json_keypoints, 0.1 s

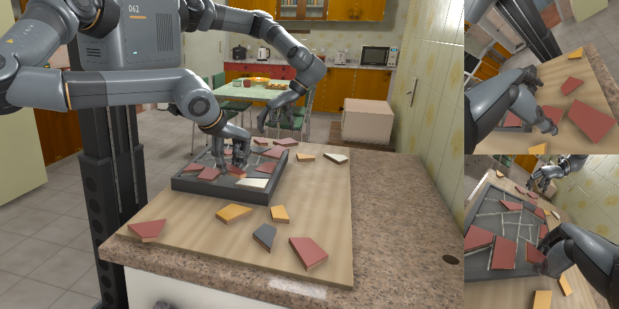R 464 -111 94, 2 7 -100, 28 96 8, 24, tips 16 25 124, 25 66 125, 6 64 124, -13 42 57. L 424 258 95, 2 4 -100, 80 60 4, 90, tips 17 6 124, 28 -100 125, 6 -100 124, -13 -41 66. Base. Camera 846 -752 414, -47 80 -36, 86 51 2
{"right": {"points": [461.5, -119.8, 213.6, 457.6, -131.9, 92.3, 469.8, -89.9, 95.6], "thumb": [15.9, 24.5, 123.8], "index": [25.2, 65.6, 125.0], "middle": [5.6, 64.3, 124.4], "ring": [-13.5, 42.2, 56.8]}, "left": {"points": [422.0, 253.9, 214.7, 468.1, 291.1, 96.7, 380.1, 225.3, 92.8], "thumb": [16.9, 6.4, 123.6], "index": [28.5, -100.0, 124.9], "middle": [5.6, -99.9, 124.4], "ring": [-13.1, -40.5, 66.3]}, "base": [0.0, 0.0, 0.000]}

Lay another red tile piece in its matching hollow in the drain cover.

{"right": {"points": [461.4, -91.6, 212.0, 461.0, -94.7, 91.2, 476.6, -70.1, 94.0], "thumb": [18.9, 39.5, 120.8], "index": [24.2, 56.9, 123.3], "middle": [5.6, 59.1, 122.4], "ring": [-13.4, 42.7, 56.3]}, "left": {"points": [425.6, 278.9, 214.3, 465.7, 320.0, 95.5, 386.7, 244.3, 93.1], "index": [28.8, -99.9, 125.0], "middle": [5.6, -99.2, 124.1], "ring": [-13.2, -40.6, 66.4]}}
